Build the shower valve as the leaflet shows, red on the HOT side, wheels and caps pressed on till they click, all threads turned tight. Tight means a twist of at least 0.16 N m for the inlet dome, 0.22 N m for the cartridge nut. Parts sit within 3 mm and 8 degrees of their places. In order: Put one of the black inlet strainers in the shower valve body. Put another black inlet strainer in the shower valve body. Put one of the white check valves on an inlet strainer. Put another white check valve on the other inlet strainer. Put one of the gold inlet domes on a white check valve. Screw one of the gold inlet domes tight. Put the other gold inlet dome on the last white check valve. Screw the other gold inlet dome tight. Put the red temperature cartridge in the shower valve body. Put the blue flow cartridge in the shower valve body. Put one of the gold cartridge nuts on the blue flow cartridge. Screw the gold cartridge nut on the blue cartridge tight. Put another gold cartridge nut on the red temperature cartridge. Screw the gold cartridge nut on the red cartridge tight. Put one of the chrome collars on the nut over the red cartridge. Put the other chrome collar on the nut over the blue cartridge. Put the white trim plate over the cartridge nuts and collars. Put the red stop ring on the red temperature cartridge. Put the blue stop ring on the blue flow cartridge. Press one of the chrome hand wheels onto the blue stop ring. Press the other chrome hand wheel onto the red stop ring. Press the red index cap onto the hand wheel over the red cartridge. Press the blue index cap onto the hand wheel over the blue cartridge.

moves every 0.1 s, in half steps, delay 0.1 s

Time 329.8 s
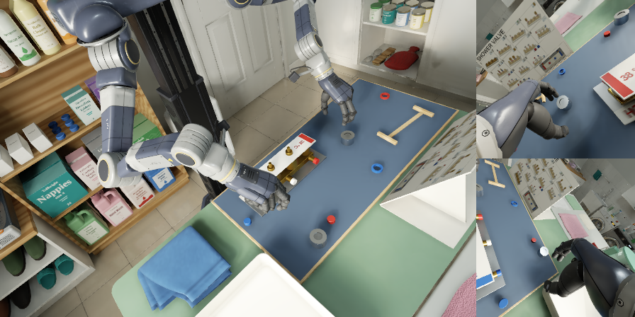C545 R485646353500600501597500476052t515513624i524580625m506580626r490540566l479539560e392626380 L547668444500600500436500577065t515494625i524414626m506414626r490460566l479461560e539599542

L583518567500502500500
L583518567
L583518567
L581518564500502500500
L565512551
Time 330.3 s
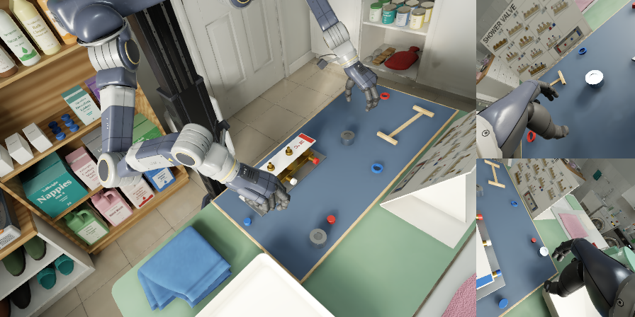C545 R485646353500600500597500476052t515513624i524580625m506580626r490540566l479539560e392626380 L571673463500600500437500578065t515494625i524414626m506414626r490460566l479461560e538582549

L546508537
L534508530
L537506531499500498500
L534502526e524462446
L527502518e505498489
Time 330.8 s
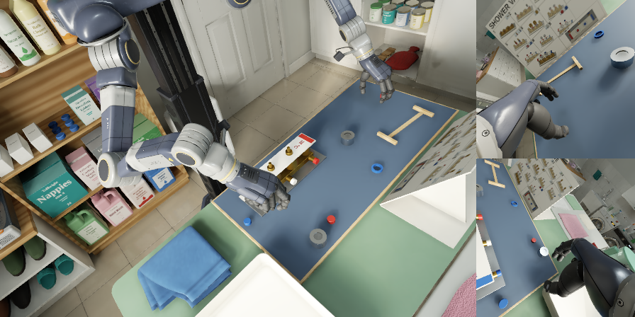C545 R485646353500600500597500476052t515513624i524580625m506580626r490540566l479539560e392626380 L585677474500600500438500579065t515494625i524414626m506414626r490460566l479461560e547564536

L518506519e501516504
L519506521e501512502
L518506519e501512502
L517504515e501512502
L517504515e503514498
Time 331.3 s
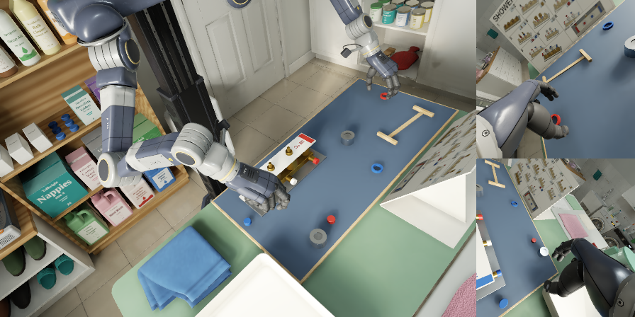C545 R485646353500600500597500476052t515513624i524580625m506580626r490540566l479539560e392626380 L592678479500600500438500579065t515494625i524414626m506414626r490460566l479461560e547565536

L517506515e502512499
L519510518500502500500e503518498
L523518521e505528497
L519520518e502524499
L508512509e502514496
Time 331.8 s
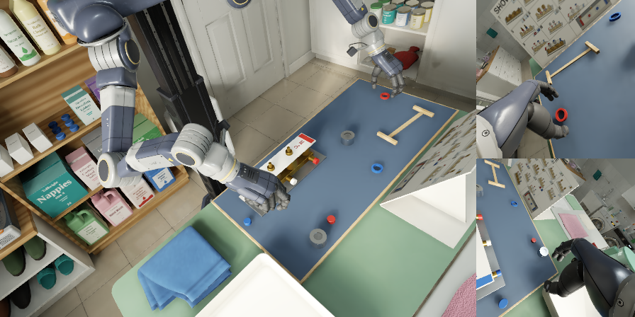C545 R485646353500600500597500476052t515513624i524580625m506580626r490540566l479539560e392626380 L598681483500600500439500579065t515494625i524414626m506414626r490460566l479461560e547569536

L499502503502500499500e502504496
L497496499
hold
hold
hold
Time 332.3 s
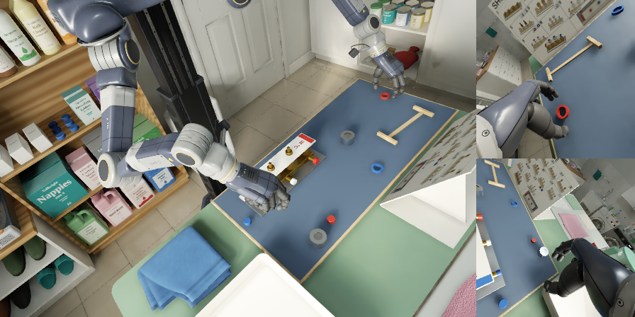C545 R485646353500600500597500476052t515513624i524580625m506580626r490540566l479539560e392626380 L599683484500600500439500579065t515494625i524414626m506414626r490460566l479461560e548571536

hold
L497498499
L496496498
hold
L497498499
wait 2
Lt500501500i499497500m500504499
Lt500507500i497491500m499521491
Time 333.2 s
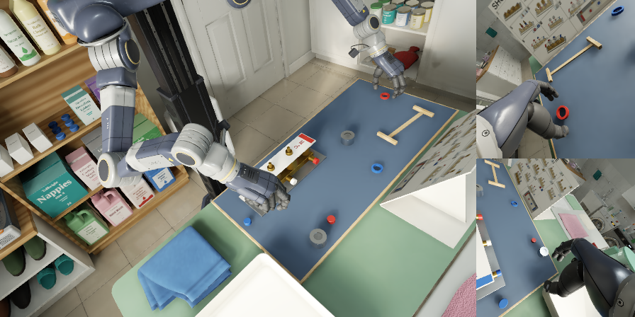C545 R485646353500600500597500476052t515513624i524580625m506580626r490540566l479539560e392626380 L599683484500600500439500579065t515494625i524414626m506414626r490460566l479461560e548571536

Lt500513500i494486500m499536473
Lt500516498i494485498m500535458
Lt500512498i496490498m498521464
Li496494498m500508479
Li497496498m501502494
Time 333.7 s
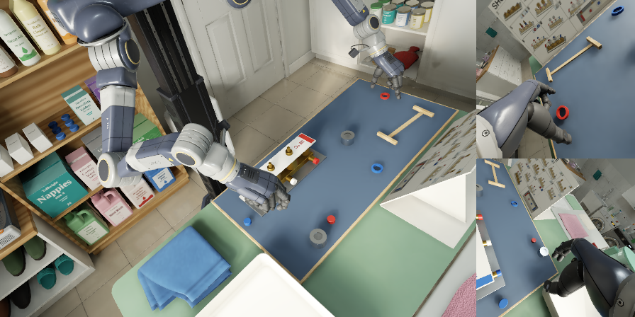C545 R485646353500600500597500476052t515513624i524580625m506580626r490540566l479539560e392626380 L599683484500600500439500579068t515510624i518398625m505455585r490460566l479461560e548571536

Li498498499m501500494
Lt500497501i499502501
Lt500488502i500511502
L498500501i500515500
Lt500488500i500511500
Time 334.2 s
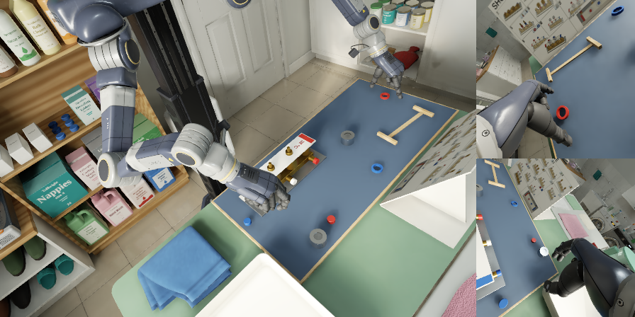C545 R485646353500600500597500476052t515513624i524580625m506580626r490540566l479539560e392626380 L599683484500600500439500579066t515509624i515399625m506456574r490460566l479461560e548571536

L498500501t500492497i500505498
L498500501t500491491i500508487
Lt501488483i501512482
L498500501t501490485i501510485
L498502501t500494494i500499500
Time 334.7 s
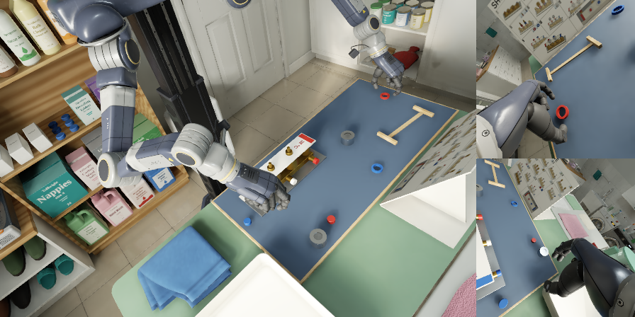C545 R485646353500600500597500476052t515513624i524580625m506580626r490540566l479539560e392626380 L599683484500600500439500579036t516490616i515420614m506456574r490460566l479461560e548571536

Lt499495499i500503500m500500499r500500499l500499499
L497500499t500499499i500500499m500500501r500500501l501500500
L497500499t500497498i501505496m500500499r500500499l500500499
Lt501493498i501507498m500500497r500500497l500500497
L498500501t501489498i502510497r500500497l501500497
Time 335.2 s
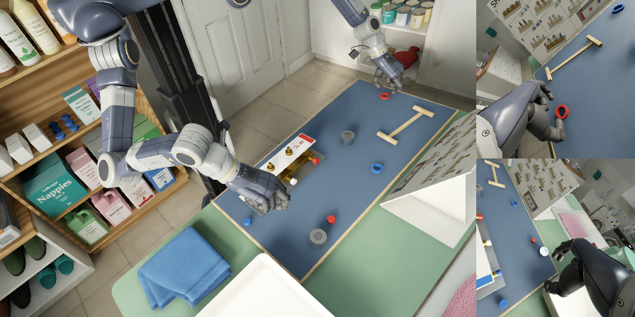C545 R485646353500600500597500476052t515513624i524580625m506580626r490540566l479539560e392626380 L600684484500600500439500579027t516482608i516424609m506456574r490460566l479461559e548572536

L498502501t500502499i500498499m500500502r500500502l500500501
Lr500500502l500500502
L496500501i499494501r500500502l500500502
L497500502r500500501l500500501
L498502501
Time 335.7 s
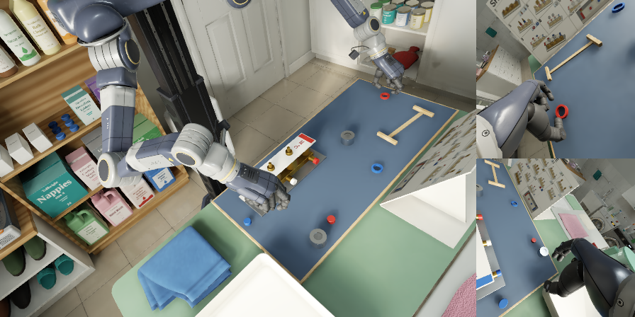C545 R485646353500600500597500476052t515513624i524580625m506580626r490540566l479539560e392626380 L600685484500600500439500579025t516481606i517425607m506456574r490460565l479461559e548573536

L498512501
L497522499
L497526499
L497526499
L498516501
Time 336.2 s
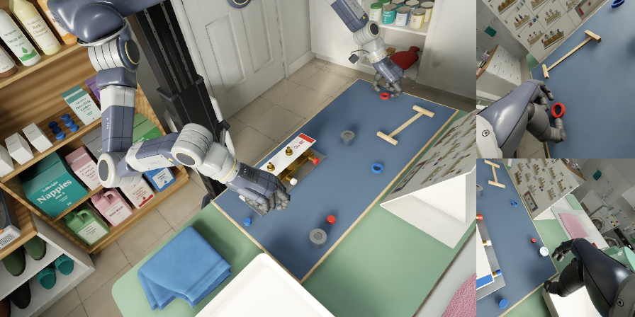C545 R485646353500600500597500476052t515513624i524580625m506580626r490540566l479539560e392626380 L600689484500600500439500579026t516482606i516425608m506456575r490460566l478461559e548577535

hold
hold
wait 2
Lt501495500i500505500
hold
L498500501500498500500
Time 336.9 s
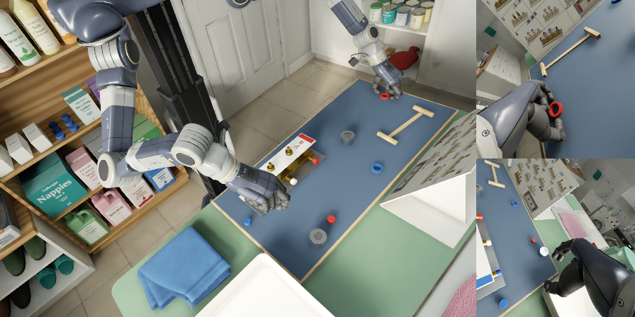C545 R485646353500600500597500476052t515513624i524580625m506580626r490540566l479539560e392626380 L600691484500600500439500579025t516481606i516425607m506456575r490460566l478461559e548579535

Li500505500
hold
Lt500499500i500505501
Lt499504500i500505501
Lt500500499i500501500m500500499
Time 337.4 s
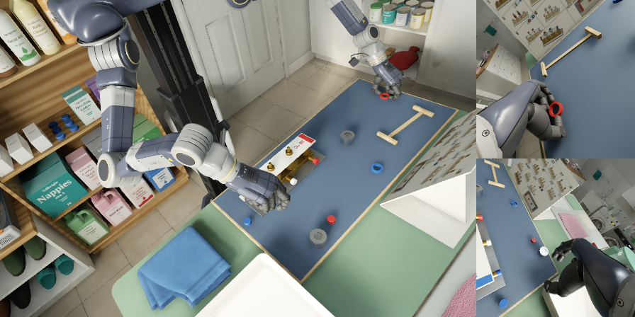C545 R485646353500600500597500476052t515513624i524580625m506580626r490540566l479539560e392626380 L600691484500600500438500579018t517477607i517432607m506456575r490460566l478461559e548579535

L496500501500498500500t500496499i500502499m500500497r500500498l501499498
Li500502498r500500497
Li501504499m500500497l501500497
Lt501497500m500500497r500500497l500500498
L497490499m500500497r500500497l500500498
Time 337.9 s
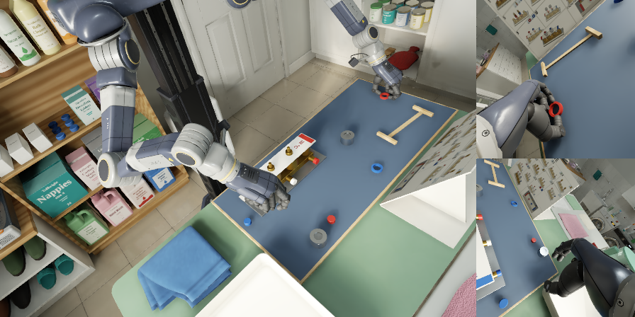C545 R485646353500600500597500476052t515513624i524580625m506580626r490540566l479539560e392626380 L600692484500600500438500578016t517476606i517433607m506456571r490460564l479460557e548579536

L493480497t500497499m500500497r500500497l500500498
L479470487m500500497r500500497l500499498
L461468473
L440470456m500500497r500499498l500499498
L425472444
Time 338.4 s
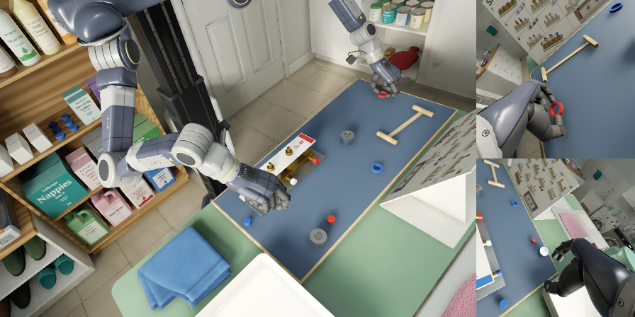C545 R485646353500600500597500476052t515513624i524580625m506580626r490540566l479539560e392626380 L595686481500600500437500578015t517475607i518433608m506456567r490460559l479460554e547574537

L418472439
L417474437r499499499
L417474437
L417476437e510498479
L418476439e514496471
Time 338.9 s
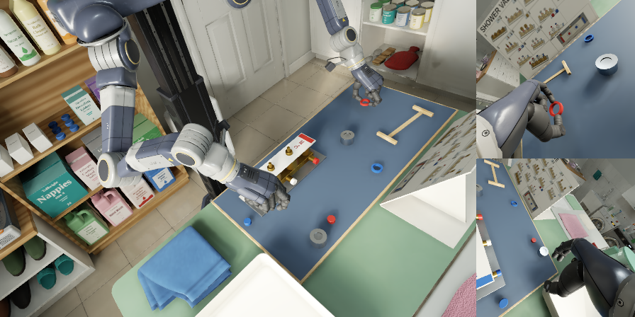C545 R485646353500600500597500476052t515513624i524580625m506580626r490540566l479539560e392626380 L574679465500600500437500578015t517475607i518433608m506456565r490458558l478459553e547570537

L418474439
L418474439500502500500
L416476438
L416476438e521516448
L418476439e522520435
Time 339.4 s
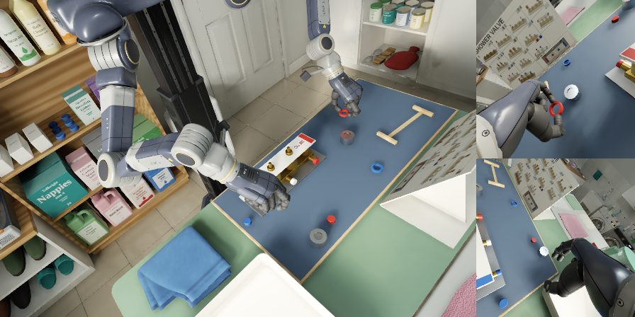C545 R485646353500600500597500476052t515513624i524580625m506580626r490540566l479539560e392626380 L552673448500600500438500578015t517475607i518433608m506456565r490458558l478459553e551572528

L418476439e518524430
L418476439e516522420
L417474440500502500500e511522411
L417474440e504528408
L418476439e497530401
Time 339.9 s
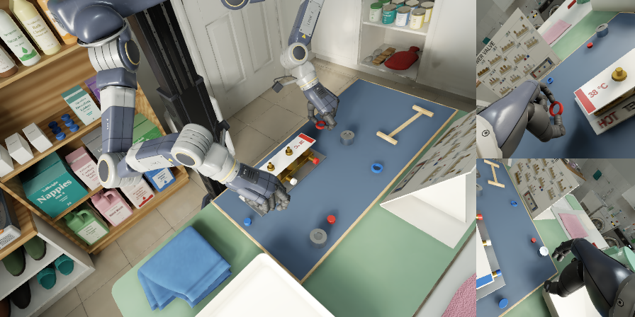C545 R485646353500600500597500476052t515513624i524580625m506580626r490540566l479539560e392626380 L530666431500600500439500579015t517475607i518433608m506456565r490458558l478459553e555578508

L418478439e490528398
L421480442e484522400
L428484447e477520407
L446498462
L467508476
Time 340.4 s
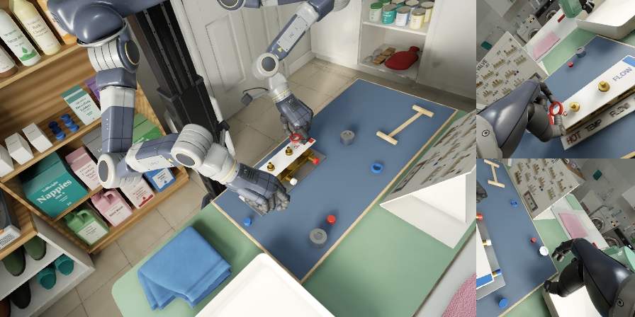C545 R485647353500600501597500476052t515513624i524580625m506580626r490540566l479539560e392626380 L508661415500600500439500579015t517475607i518433608m506456565r490458558l478459553e552585481

L484508491
hold
hold
hold
hold
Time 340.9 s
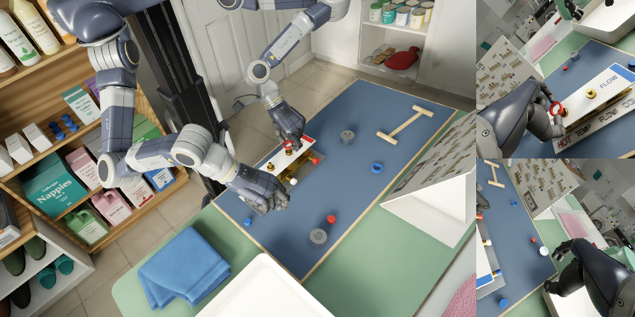C545 R485646353500600500597500476052t515513624i524580625m506580626r490540566l479539560e392626380 L504662411500600500439500579015t517475607i518433608m506456565r490458558l478459553e549588476

hold
L499500503
hold
L499500503
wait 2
L499508503
L501516504500502500500
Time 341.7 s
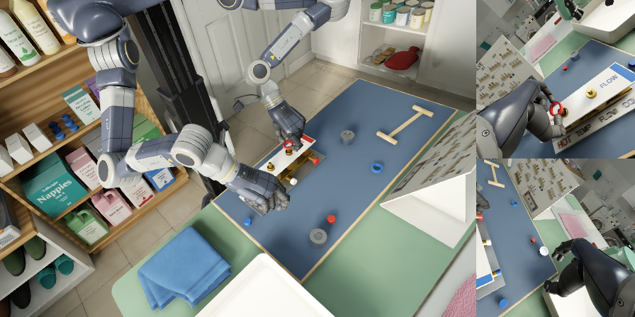C545 R485646353500600501597500476052t515513624i524580625m506580626r490540566l479539560e392626380 L504662411500600500439500579015t517475607i518433608m506456565r490458558l478459553e549588476

L499524506
L501526504
L499522503e499508498
L499516503
L498508501
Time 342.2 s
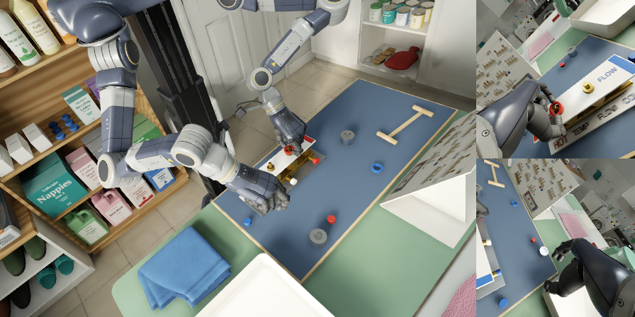C545 R485646353500600501597500476052t515513624i524580625m506580626r490540566l479539560e392626380 L504669412500600500439500580015t517475607i518433608m506456565r490458558l478459553e549591476

hold
hold
hold
L499504503
L499508503
hold
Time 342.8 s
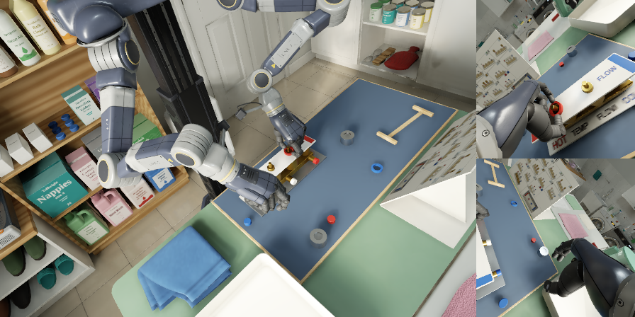C545 R485646353500600501597500476052t515513624i524580625m506580626r490540566l479539560e392626380 L504670412500600500439500580015t517475607i518433608m506456565r490458558l478459553e548592476

Lt498498498m500499500
hold
hold
Lt500499499i500502499
Lt501500500i500501500m500501500
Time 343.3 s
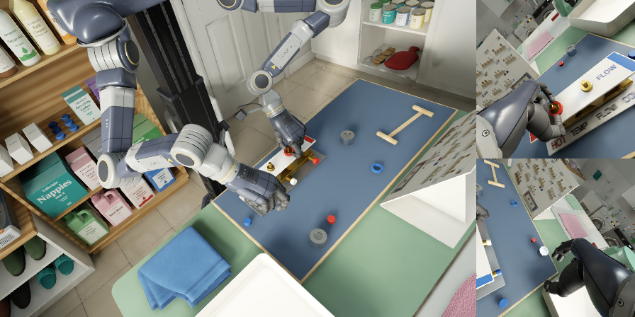C545 R485646353500600501597500476052t515513624i524580625m506580626r490540566l479539560e392626380 L504670412500600500439500580016t516475606i518433608m506455565r490458558l478459553e548592476

L501500502500498500500t501502500i500499500
L501498502t500503500i500497500
L501484502t499504500i500496500
L507468500t499506501i499492500m500500502r500500502l500500502
L528466496t499504500i499494499m500500506r500502503e515466519
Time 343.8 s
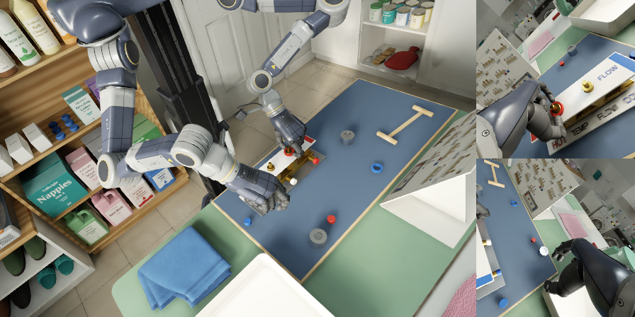C545 R485646353500600501597500476052t515513624i524580625m506580626r490540566l479539560e392626380 L504669412500600500439500579020t517478606i517430608m506456565r490458558l478459553e548592476

L555474492i499497500m500500506r500501506l501502503e519460533
L580490487m500500506l501502503e520466544
L598502485m500500504r500500504l501501504e518470548
L604508483l500500503e514472543
L604510483r500500502l500500502e510482537
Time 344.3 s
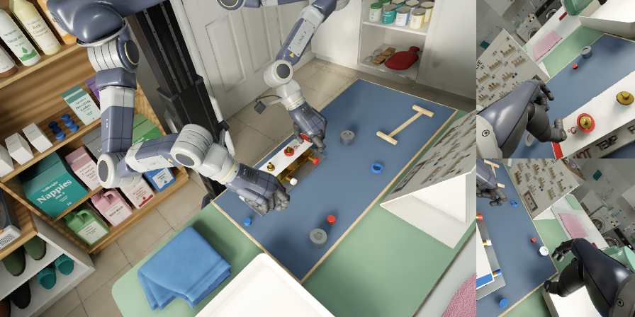C545 R485646353500600501597500476052t515513624i524580625m506580626r490540566l479539560e392626380 L521665409500600500439500579026t516482606i516425608m506456573r490460564l479461557e553583485

L604512483m500500501e506484523
L602514483e503484512
L602518483e502492506
L597526483e499502496
L587542486e497516488
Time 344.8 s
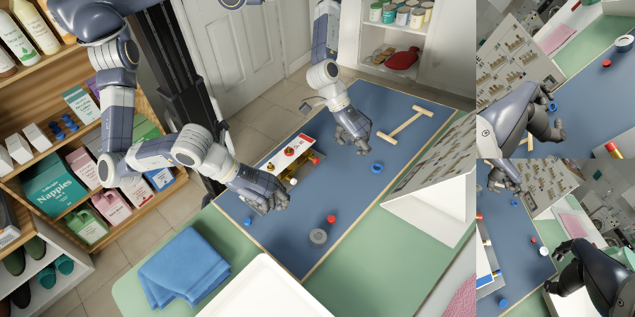C545 R485646353500600500597500476052t515513624i524580625m506580626r490540566l479539560e392626380 L550669403500600501439500579026t516482606i516425608m506456574r490460566l478461559e554579491

L573552487e493530483
L546552493e492536481
L519546499e492532488
L501526502
hold
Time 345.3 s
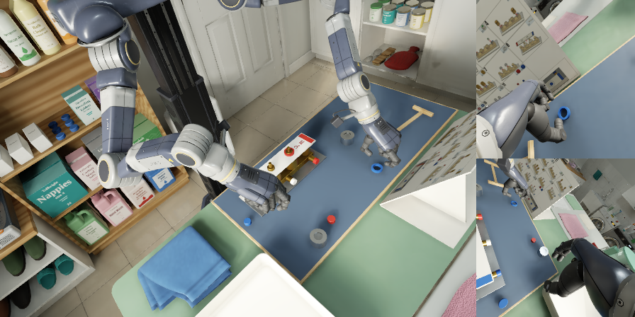C545 R485647353500600501597500476052t515513624i524580625m506580626r490540566l479539560e392627380 L567682400500600500439499579026t516482606i516425608m506456574r490460566l478461559e553586487

L497500502
hold
L498500501500502500500
L501506502
L499516503
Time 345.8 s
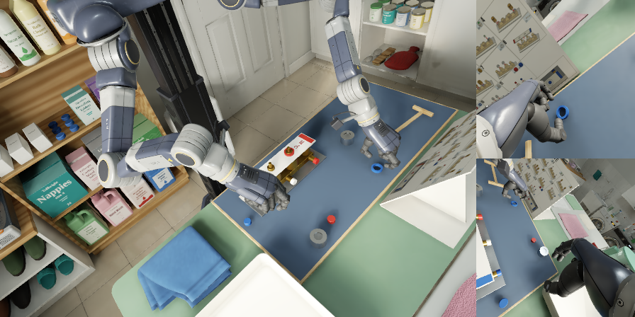C545 R485646353500600501597500476052t515513624i524580625m506580626r490540566l479539560e392626380 L567683401500600500439500579026t516482606i516425608m506456574r490460566l478461559e553587487

L498528504498500501500
L499534503
L498530501
L497522502
hold
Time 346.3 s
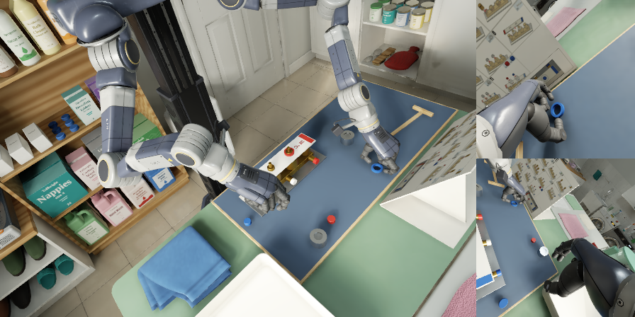C545 R485646353500600500597500476052t515513624i524580625m506580626r490540566l479539560e392626380 L567690401499600500440500580026t516482606i516425608m506456574r490460566l478461559e551592486

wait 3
L498502501
Lt500498500i500502500
Lt501496500i501505500
Lt501496500
L497500502500498500500t501497500i501505500
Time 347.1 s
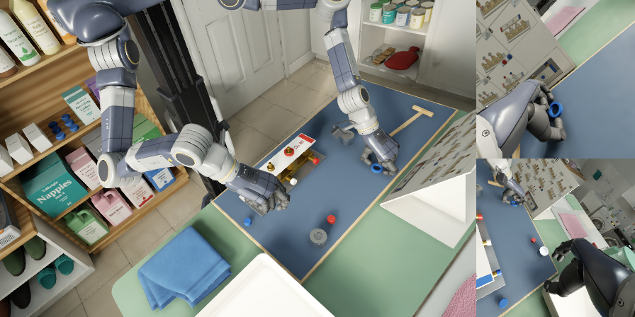C545 R485646353500600501597500476052t515513624i524580625m506580626r490540566l479539560e392626380 L567691401500600499439500580024t516480606i517426607m506456574r490460566l478461559e551594486

Lt500498500i500505500
hold
Lt500497500i500504501
Lt500497500i500504501
L499500503500498500500t500501500i500501500
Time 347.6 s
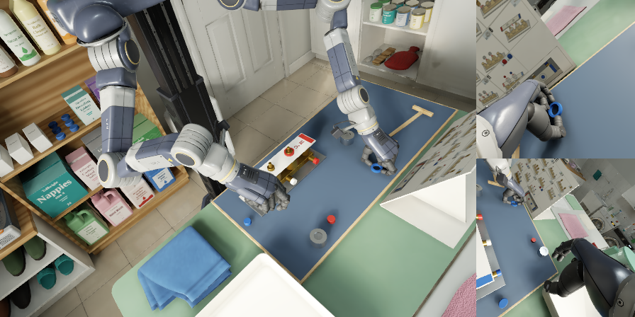C545 R485646353500600500597500476052t515513624i524580625m506580626r490540566l479539560e392626380 L567691401500600499439500579017t517477606i517432607m506456574r490460566l478461559e551594486

Lt500499499i500503499m500500498r500500498l501500499
Lt500497499m500500497r500500497l501500497
Lt501495499i501504499m500500497
Lm500500497r500500497l501500497
L497492502m500500497r500500497e502490492
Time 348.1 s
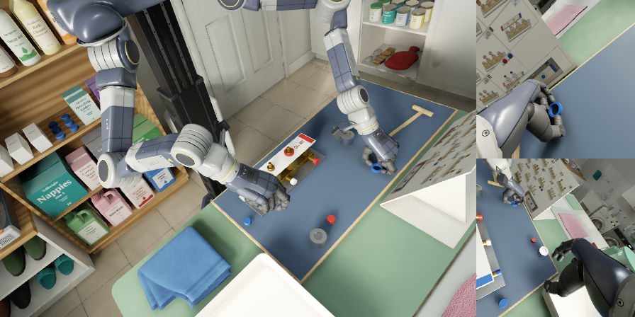C545 R485646353500600501597500476052t515513624i524580625m506580626r490540566l479539560e392626380 L567692401500600499438500579015t517475606i517433607m506456572r490460563l479461557e551594486

L496482501t500497499m500500497l500500498
L480468499i500505498m500500497r500500497l500499498
L457458500
L432452499m500500497r500499498
L413452500l500499499e503482498
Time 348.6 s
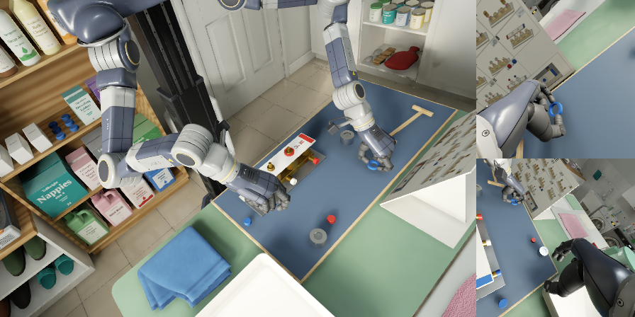C545 R485646353500600501597500476052t515513624i524580625m506580626r490540566l479539560e392626380 L563686400500600499438500579015t518475607i517433608m506456567r490460559l479460554e552590487

L405452498
L404454497
L402454498m500499499r500499499e495492474
L404454497e494486466
L405454498502502499500e492490462
